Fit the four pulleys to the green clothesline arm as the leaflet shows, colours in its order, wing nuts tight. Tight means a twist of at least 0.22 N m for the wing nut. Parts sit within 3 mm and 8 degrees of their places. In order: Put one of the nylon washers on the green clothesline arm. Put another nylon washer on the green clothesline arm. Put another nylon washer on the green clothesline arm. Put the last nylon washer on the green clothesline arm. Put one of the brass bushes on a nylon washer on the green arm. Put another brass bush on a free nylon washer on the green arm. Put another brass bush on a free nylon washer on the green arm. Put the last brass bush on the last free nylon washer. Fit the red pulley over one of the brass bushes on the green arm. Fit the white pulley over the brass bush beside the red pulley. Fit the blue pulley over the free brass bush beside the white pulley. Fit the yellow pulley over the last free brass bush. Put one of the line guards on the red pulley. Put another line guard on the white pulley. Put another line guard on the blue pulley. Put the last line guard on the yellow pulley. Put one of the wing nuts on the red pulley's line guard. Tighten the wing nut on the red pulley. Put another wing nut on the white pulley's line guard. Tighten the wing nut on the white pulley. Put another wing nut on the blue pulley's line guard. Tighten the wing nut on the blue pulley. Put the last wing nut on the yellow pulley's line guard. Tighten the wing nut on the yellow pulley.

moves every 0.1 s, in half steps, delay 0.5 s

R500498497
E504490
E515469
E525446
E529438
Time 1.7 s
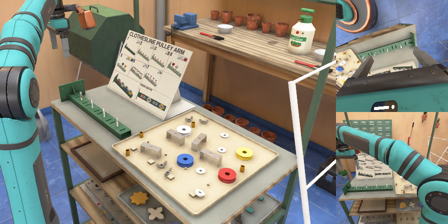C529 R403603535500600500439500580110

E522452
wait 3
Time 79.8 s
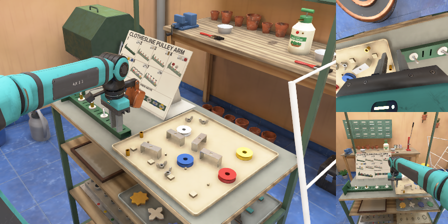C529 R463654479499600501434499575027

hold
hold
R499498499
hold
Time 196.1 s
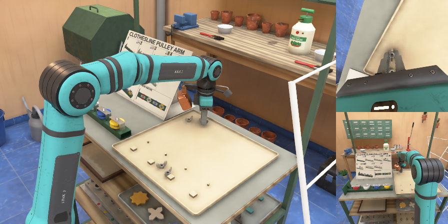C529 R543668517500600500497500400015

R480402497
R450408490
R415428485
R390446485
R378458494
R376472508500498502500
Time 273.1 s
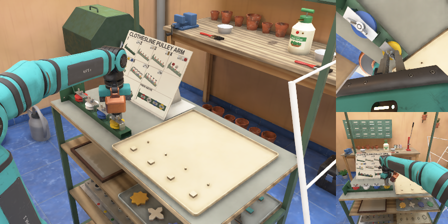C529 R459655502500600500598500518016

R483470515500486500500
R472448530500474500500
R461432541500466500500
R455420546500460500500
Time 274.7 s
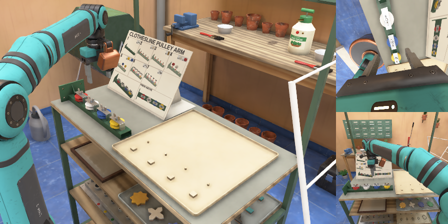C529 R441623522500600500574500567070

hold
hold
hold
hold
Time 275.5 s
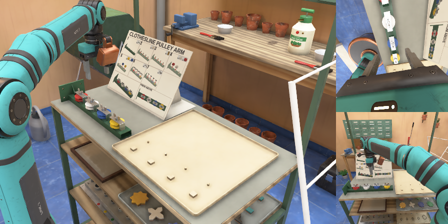C529 R440621523500600500572500570070

hold
hold
hold
hold
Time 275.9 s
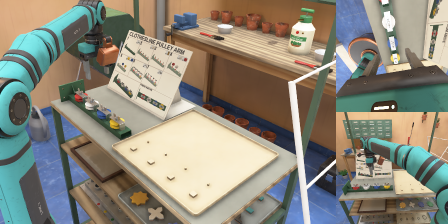C529 R440621523500600500572500570070

done
